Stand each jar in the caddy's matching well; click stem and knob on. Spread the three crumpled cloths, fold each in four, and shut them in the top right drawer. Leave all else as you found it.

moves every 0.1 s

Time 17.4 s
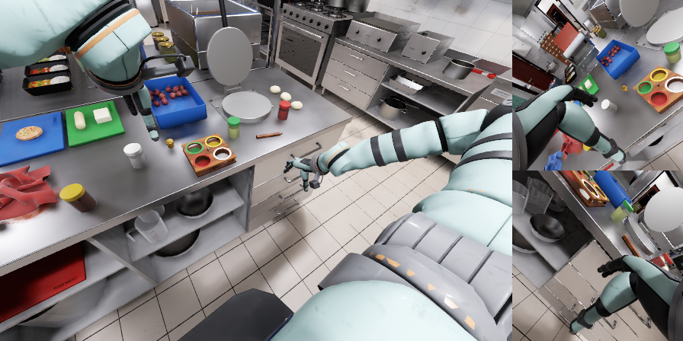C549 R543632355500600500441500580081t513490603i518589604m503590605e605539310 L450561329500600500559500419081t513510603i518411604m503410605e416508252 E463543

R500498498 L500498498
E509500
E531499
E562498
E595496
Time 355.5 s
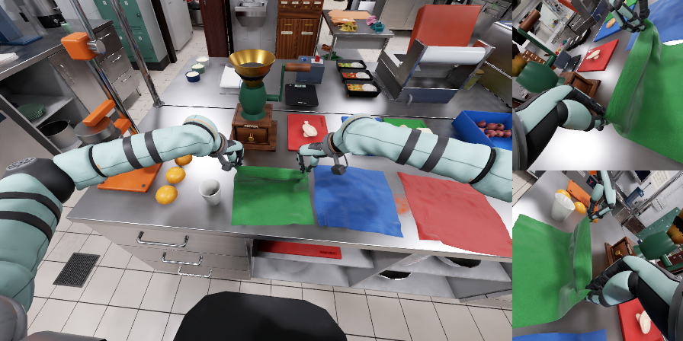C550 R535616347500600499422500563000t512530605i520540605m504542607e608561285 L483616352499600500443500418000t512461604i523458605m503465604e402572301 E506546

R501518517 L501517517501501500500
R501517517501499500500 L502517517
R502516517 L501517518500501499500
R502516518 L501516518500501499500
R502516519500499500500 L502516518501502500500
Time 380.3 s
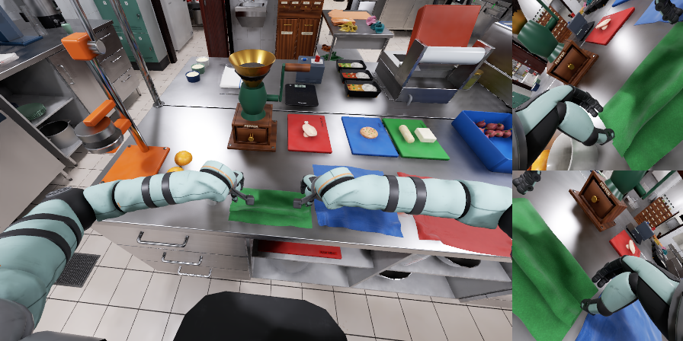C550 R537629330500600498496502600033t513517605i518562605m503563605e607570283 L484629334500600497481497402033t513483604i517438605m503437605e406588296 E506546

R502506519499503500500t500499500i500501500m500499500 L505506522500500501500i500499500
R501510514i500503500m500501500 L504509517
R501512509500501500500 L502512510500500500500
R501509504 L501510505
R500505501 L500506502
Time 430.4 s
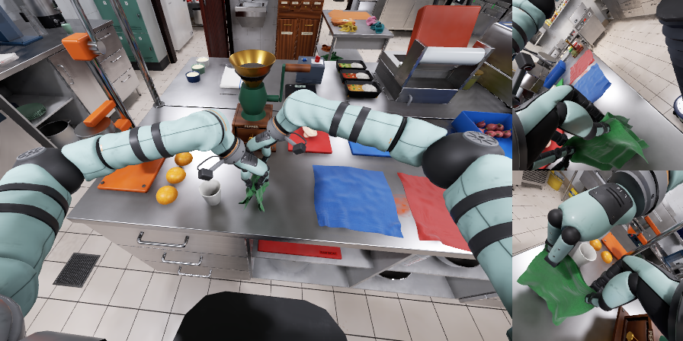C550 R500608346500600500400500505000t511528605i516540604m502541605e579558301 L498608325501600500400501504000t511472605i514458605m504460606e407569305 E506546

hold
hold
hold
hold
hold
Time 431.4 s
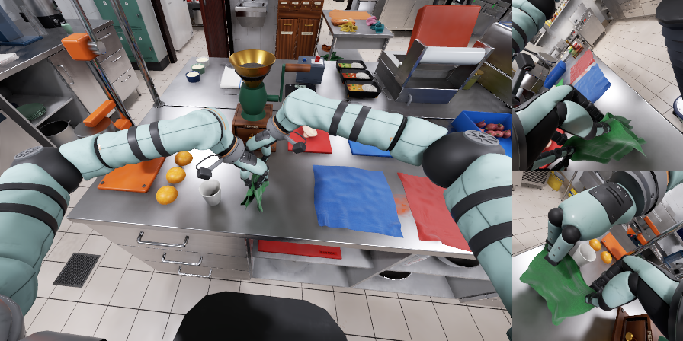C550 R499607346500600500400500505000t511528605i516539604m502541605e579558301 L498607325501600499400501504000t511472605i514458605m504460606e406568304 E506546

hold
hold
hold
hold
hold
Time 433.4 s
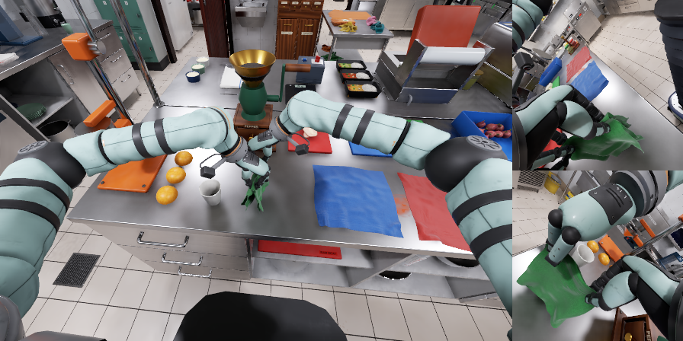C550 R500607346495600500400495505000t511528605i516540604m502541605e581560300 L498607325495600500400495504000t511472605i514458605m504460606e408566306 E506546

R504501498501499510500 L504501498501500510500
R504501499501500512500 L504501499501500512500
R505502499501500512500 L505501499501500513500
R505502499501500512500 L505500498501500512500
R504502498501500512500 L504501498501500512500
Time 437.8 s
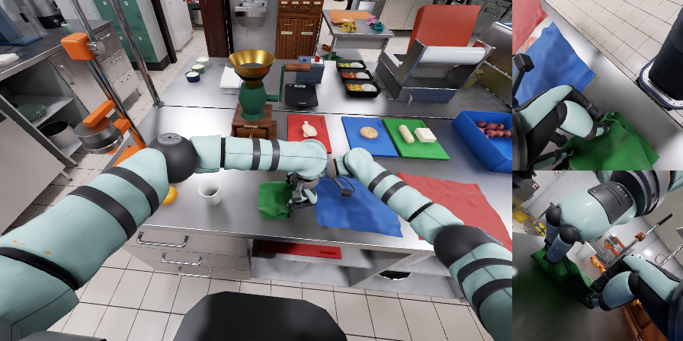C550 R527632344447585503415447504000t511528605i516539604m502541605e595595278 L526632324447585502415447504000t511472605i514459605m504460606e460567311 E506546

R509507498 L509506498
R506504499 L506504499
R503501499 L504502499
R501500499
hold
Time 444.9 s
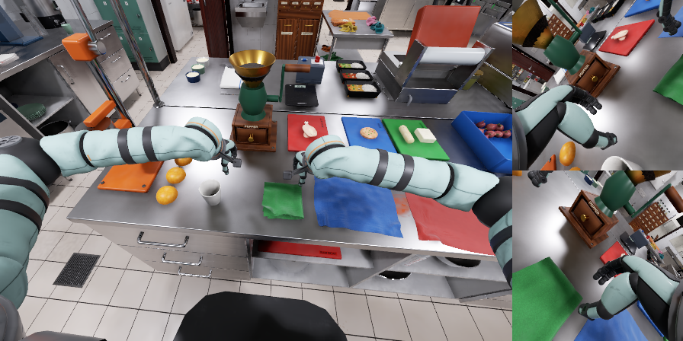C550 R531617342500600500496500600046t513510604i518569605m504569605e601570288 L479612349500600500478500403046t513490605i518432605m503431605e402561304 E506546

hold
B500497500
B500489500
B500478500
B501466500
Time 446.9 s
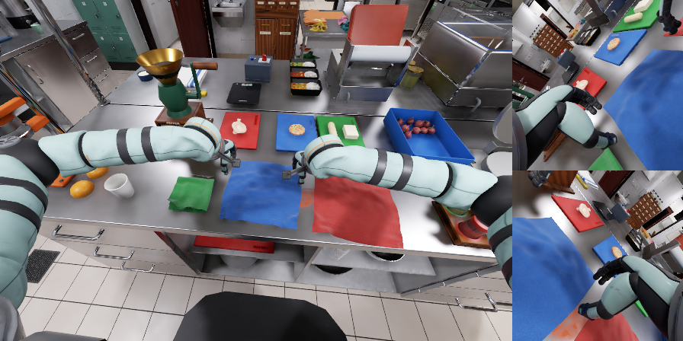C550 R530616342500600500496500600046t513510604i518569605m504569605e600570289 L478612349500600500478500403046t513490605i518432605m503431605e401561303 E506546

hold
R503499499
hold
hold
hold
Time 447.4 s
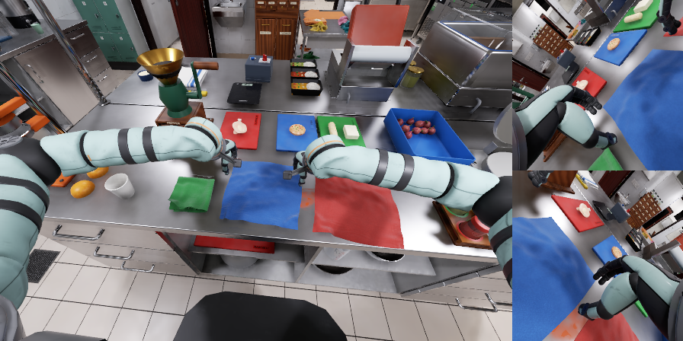C550 R531617342500600500496500600046t513510604i518569605m504569605e600570288 L478612349500600500478500403046t513490605i518432605m503431605e401561304 E506546

hold
R499501499t500499500i500501500 L499502499t500501500i500499500
R500504499500501500500 L499505499
R502509499500503500500 L499511499500499500500
R502513499501504500500 L499517500500498500500
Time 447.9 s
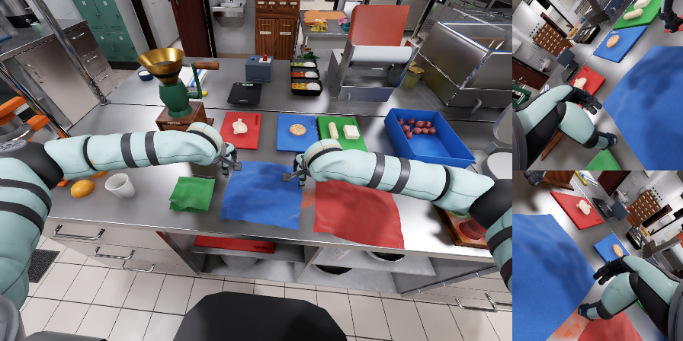C550 R531619342500600500498500600047t513510604i518569605m504569605e600571288 L478615349500600500478500402047t513490605i518431605m503431605e402563303 E506546

R501517498501504500500 L499522500501498500500
R502520498500505500500 L498525500501498500500
R502521499500505500500 L497526500501497500500
R501520499501505500500 L498526500
R501518499501505500500 L498524500500498500500
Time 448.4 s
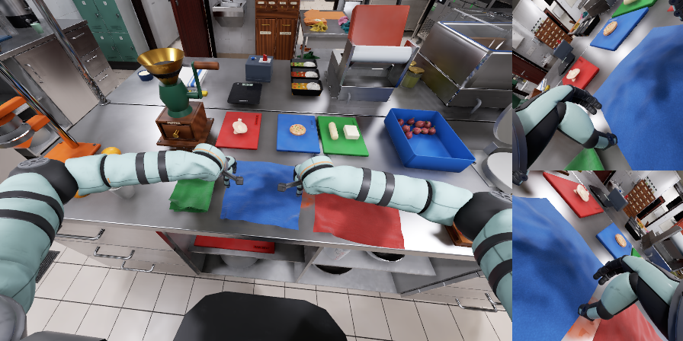C550 R532630342500600500507500600047t513510604i518570605m504569605e598578287 L477629349500600501482501402047t513491605i518431605m503431605e403572301 E506546

R502516498501504500500 L498520500500498500500
R501510498501503500500 L499513500
R501505499500502500500 L499507500501499500500
R501502499 L500502499
hold
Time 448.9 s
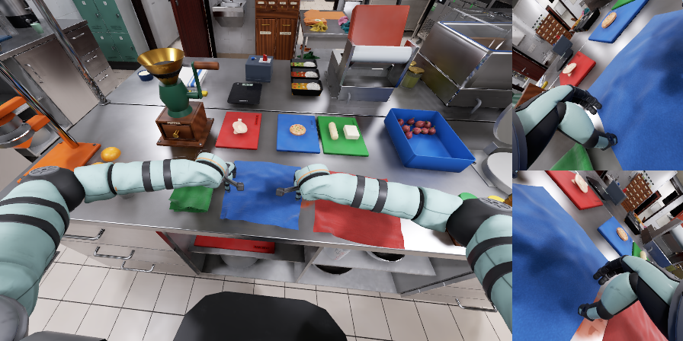C550 R533636342500600501512499599047t513510604i518570605m504569605e597582286 L477636350500600501485501401047t513491605i518431605m503431605e404577300 E506546

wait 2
L500499499
R500500500 L501501499
R500501500 L501502499
R500502499 L501502499
R500502499 L500502499
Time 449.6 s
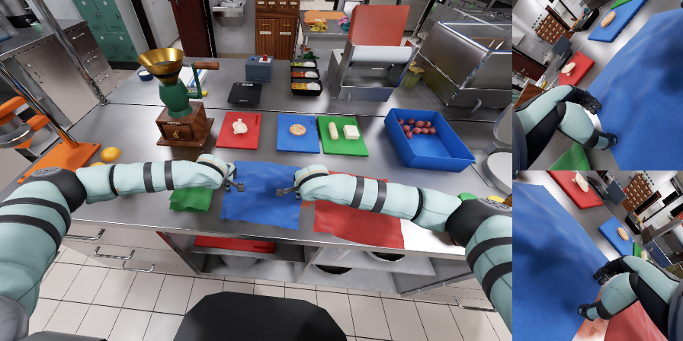C550 R533637342500600501512499599047t513510604i518570605m504569605e597582285 L477637350500600501485501401047t513491605i518431605m503431605e404577300 E506546

R500501499 L500502499
R500501499 L500501499
R501502499 L500501499
R501502499 L500502499
R500502499 L500502499
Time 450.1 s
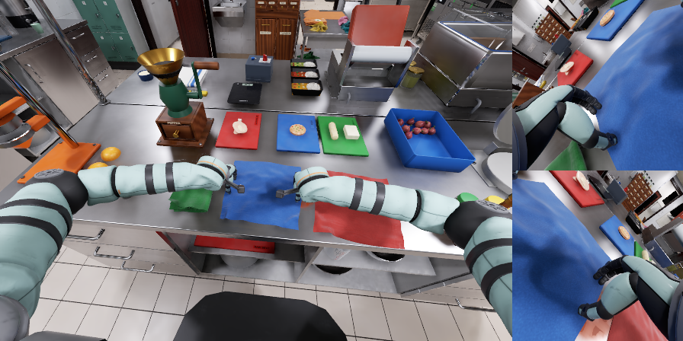C550 R533639342500600501512499599047t513510604i518570605m504569605e596583285 L477639350500600501485501401047t512491605i518431605m503431605e405578300 E506546

R500498499 L500498499m500499500
Rm500501500
hold
L500499499
hold
hold
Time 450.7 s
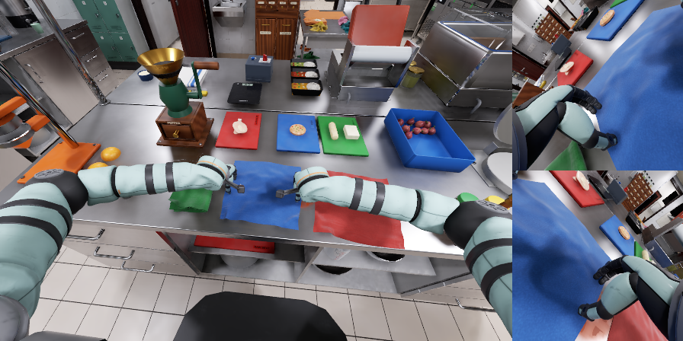C550 R533639342500600501512499599048t512509604i518570605m504570605e596583285 L477639350500600501485501401048t512491605i518431605m503430605e405578300 E506546

hold
R500500499 L500500499
R500502499 L500501499
R500502499 L500502499
R500503499
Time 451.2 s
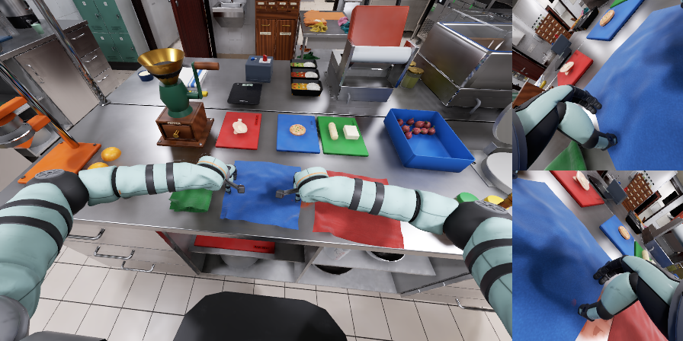C550 R533639342500600501512499599048t512510604i518570605m504570605e596584286 L477639351500600501485501401047t512490604i518431605m503430605e405579301 E506546

R500503499500500501500 L500503499t501501500
hold
Rt501499501m500499501
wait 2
Rt501505500i500495500m500495500 Lt501495500i500505500m500505500
R500502498t501504500 L500502499
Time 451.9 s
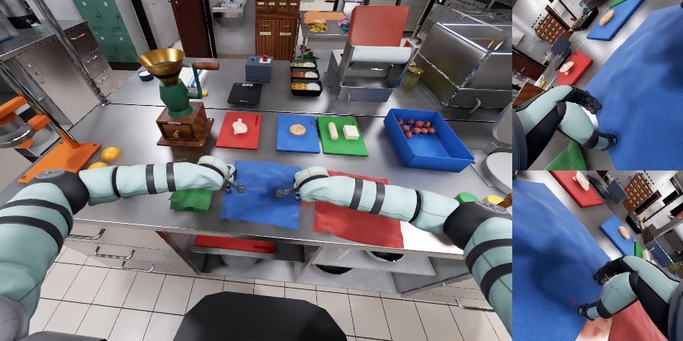C550 R533639343500600501512499599047t512510605i518569606m503569605e596584286 L477639351500600501485501401047t512491604i518432605m503431605e405579301 E506546

Ri500495500m500495500 Li500505500
Rt500504500i500495500m500495500 Lt500495500i500505500m500505500
Rt500504500i500495500m500495500 Lm500505500
Ri500494500m500495500 Lt500496500i500504500
Rt501505500i500494500m500495500 L500503500t500495500i500504500m500504500
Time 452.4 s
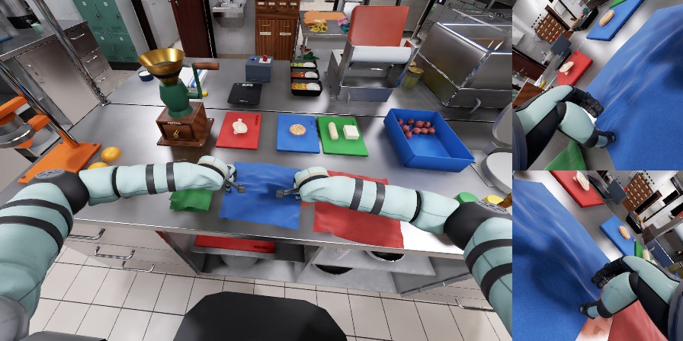C550 R533639342500600501512499599035t512512605i518560606m504560605e596584286 L477639351500600501485501401035t512487604i518439605m503439605e405579301 E506546

Rt501505500i500494500m500495500 Li500504500m500504500
Rt501505500i500494500m500495500 Li500504500m500504500
Rt501505500i500494500m500495500 Lt501495500i500504500m500504500
Rt500506500i500494500m500495500 L499502499i500504500m500504500
Rt500506500i500494500m500495500 Lt501495500i500504500m500504500
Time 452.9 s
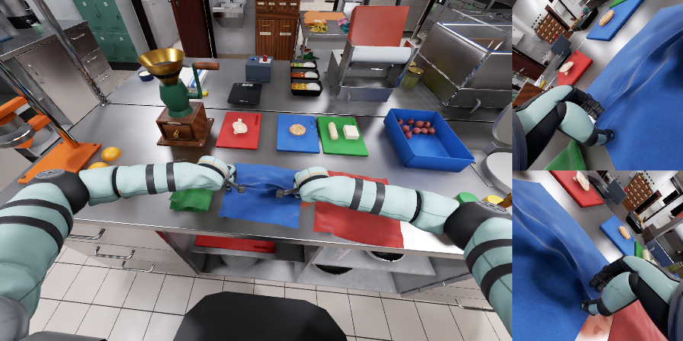C550 R533639342500600501512499599022t512517605i518551606m504552605e596584286 L477639350500600501485501401025t512483604i518445605m503445605e405579301 E506546

Rt500506500i500494500m500495500 L500503500t501495500i500504500m500504500
Rt501506500i500493500m500495501 Li500504500m500504500
Rt501507499i500493499m500495500 Lt501495500i500504500m500504500
Rt501507500i500493499m500495500 Li500504500m500504500
Rt500506500i500494498m500494500 L499502500t500495500i500504500m500504500
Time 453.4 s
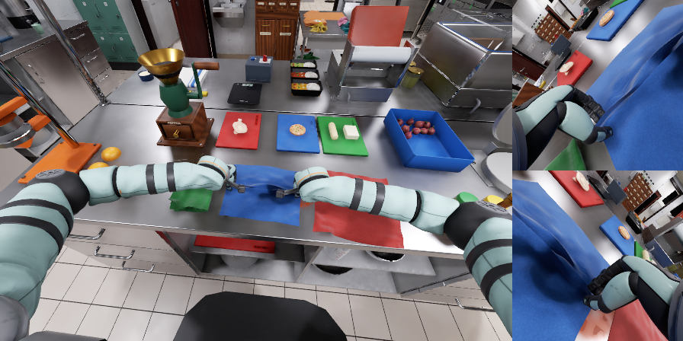C550 R533639342500600501512499599006t513525605i518541605m504545605e596584286 L477639351500600501485501401014t512478604i518451605m503451605e405579301 E506546

Rt500505500 Lt500495500i500504500m500504500
Rt500506500m500495500 Lt500495500i500504500m500504500
Rt500504499i499501500m500499499 L500503499t500496500i500504500m500504500
Rt501509498i499498500m500497499 Lt500496500i500504500m500504500
Rt501513496i499494498m500496498 Lt500496500i500504499m500504500
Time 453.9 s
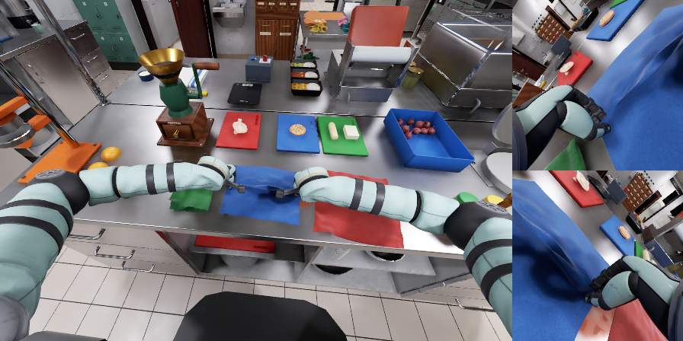C550 R533639342500600501512499599001t512527605i518541605m503541605e597584286 L477639351500600501485501401004t512473604i518456605m503456605e405579301 E506546

Rt501512496 L499502500t500496500i500504499m500504500
Lt501495500i500504499m500505500
Ri499494497m501496498 Lt501500500
Rt501512497 L500503499
L500503499t500494498i499503499m500501499
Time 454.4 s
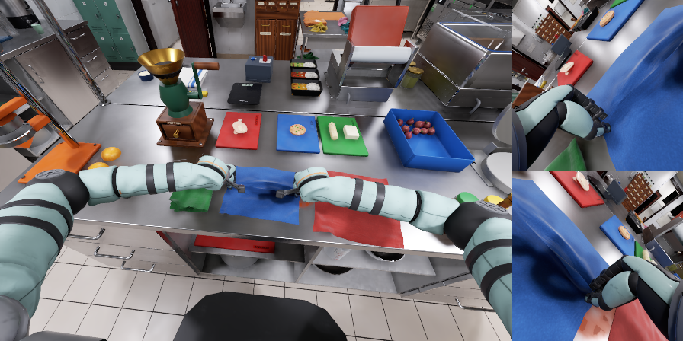C550 R533639342500600501512499599000t512528605i518540605m504540605e596584286 L477639351500600501485501401000t513473605i518458605m503461605e405579301 E506546

Lt501489497i499505498m500502498
Lt501487496i499506497m500503498
R500503500
Lt501488497i499506498
hold
R501502500
Li499507497
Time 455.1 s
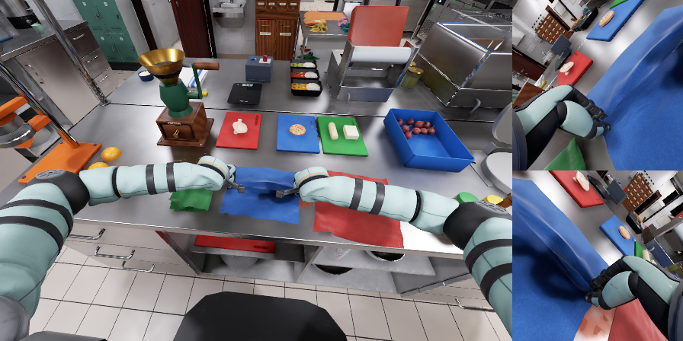C550 R533639343500600501512499599000t512529605i518541605m504541605e596584286 L477639351500600501485501401000t512471605i518458605m503460605e405579301 E506546

Lt501488496
R500503499
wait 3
R500502499
hold
R500503500 L499503500
hold
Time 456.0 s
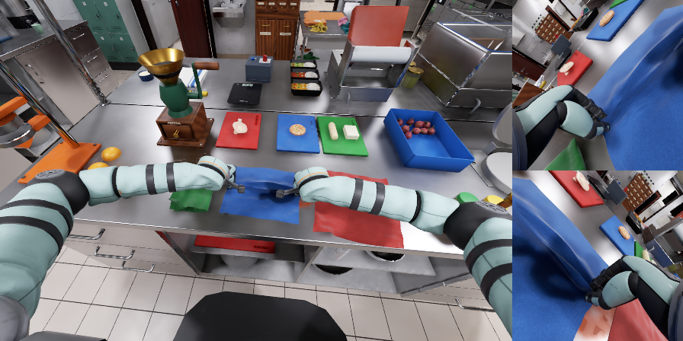C550 R533639343500600501512499599000t512529605i518541605m504541605e596584286 L477639351500600501485501401000t512471604i517458605m503460605e405579301 E506546

hold
R500500499t502513496i499492497 L499500500t502486496i499509497m501505498
R500497499t502517494i498489496m500494497 L499497500t502482494i499511495m501506497
R500491500t502518494 L500491500i499512495
R500484499501500499500t502519493i498489495m500493497 L500484499m502506497
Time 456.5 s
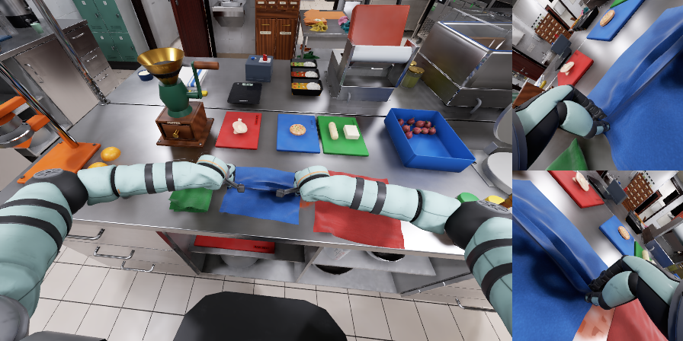C550 R533638342499600501512500599000t513529605i519539604m504540605e597583285 L477638350500600501485501401000t512470605i516457605m502461605e405578300 E506546

R500479498502500499500 L500478498502500500500
R499476499504500499500i498489495 L500476498504499500500
R500476502507500499500 L500477500507499499500t502482493
R500478503510500499500 L500478501510499498500
R500479503511499499500 L500478502511499498500
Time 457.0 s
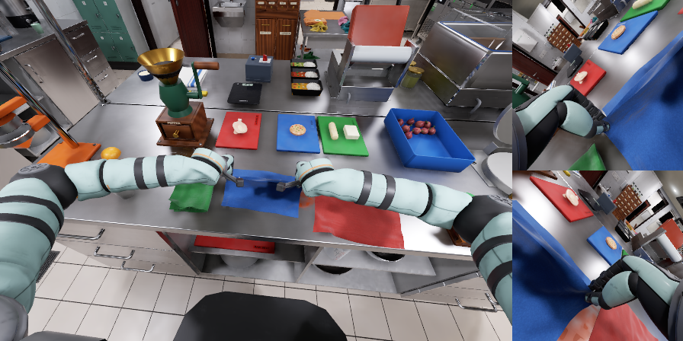C550 R533626343502599511512489599000t513528605i519538604m503540606e598580286 L477626351502599511486511402000t512470605i514458605m504460606e402575300 E506546

R500479503512499499500 L500479501511499499500
R500479503512499499500e503495500 L500480501512499499500
R500480503512499499500e502495501 L500480501512499499500
R500480503512499498500e502497500 L500479501512500498500e497498499
R500480503512499499500e501498500 L500480501512500498500e497498499
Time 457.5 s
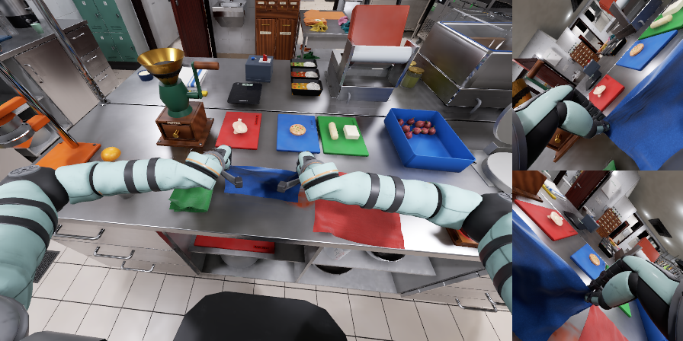C550 R533615346503594533509467594000t513528605i519538604m503539605e600578286 L477615353504594533488533406000t512470605i514458605m504460606e399574299 E506546

R500481503511499499500 L500482501511499499500
R500484502509499499500 L500485500509499499500
R500489501506500499500 L500488500506500499500
R500493500504500500500 L500492500504500500500
R500496500
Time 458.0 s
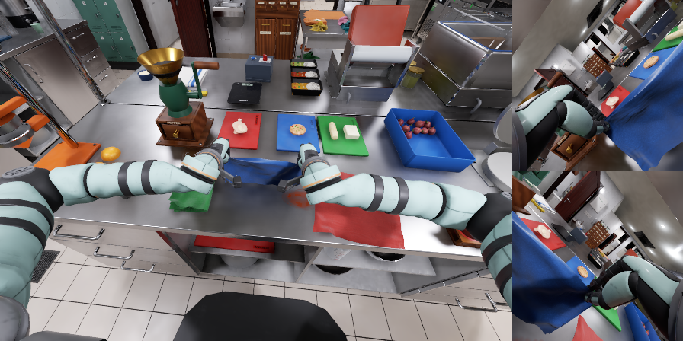C550 R532608348504589546507454588000t513528605i519538604m503539605e601577285 L477608354505589546489546412000t512470605i514458605m504460606e399574298 E506546

R500498499501500500500
hold
hold
hold
hold
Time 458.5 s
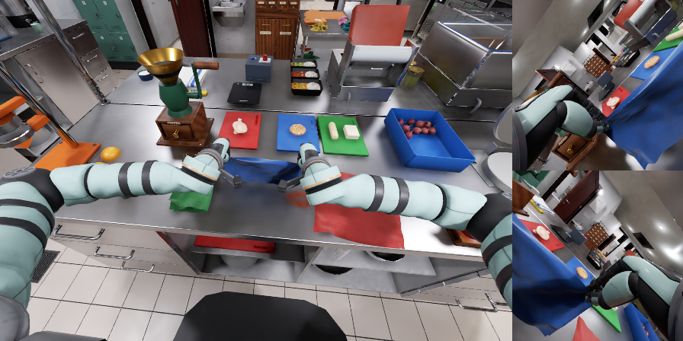C550 R532608348504588547507453588000t513528605i519538604m503539605e601577285 L477608354505588546489547412000t512470605i514458605m504460606e399574298 E506546

hold
hold
hold
hold
hold
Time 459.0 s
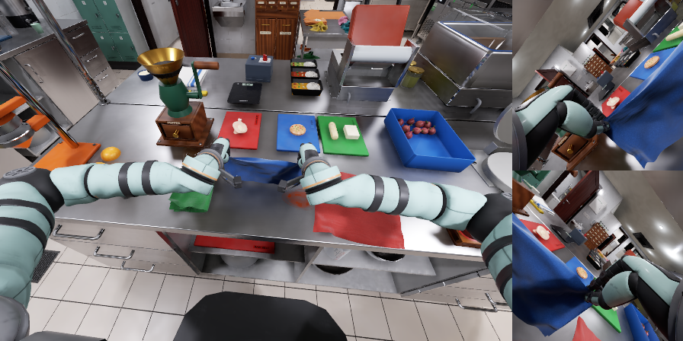C550 R532608348504588547507453588000t513528605i519538604m503539605e601577285 L477608354505589546489547412000t512470605i514458605m504460606e399574298 E506546

hold
R500500498 L500500497
R500501496 L500501495
R500504493 L500504493
R500507490 L500507490500500499500
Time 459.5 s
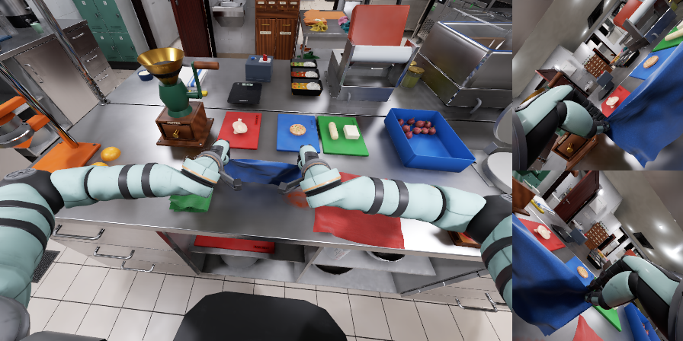C550 R532608347504588547507453588000t513528605i519538604m503539605e601578284 L477608353505588546489547412000t512470605i514458605m504460606e398575297 E506546

R499509487 L499509487
R499510486 L499510486
R499511486e500506496 L499511486e499507496
R499512486 L499511486e499507496
R499512487 L499511486e499509494
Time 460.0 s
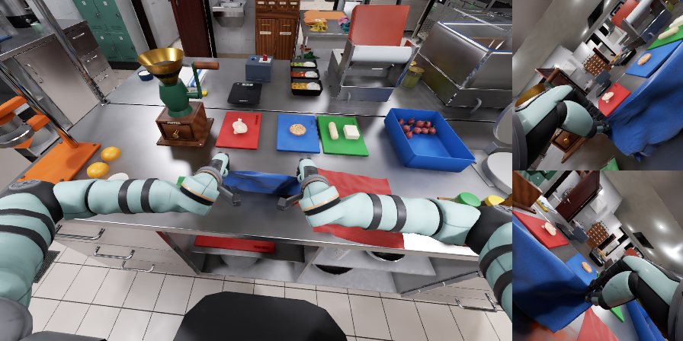C550 R532615340504588547507453588000t513528605i519538604m503539605e601583282 L476615346506588546490547412000t512470605i514458605m504460606e397580294 E506546

R499512487 L499511487e500509494
R498511487 L499512487e500509494
R498512486 L499512486e500510494
R499512487 L499512486e500509494
R500512487 L500512487e500509494
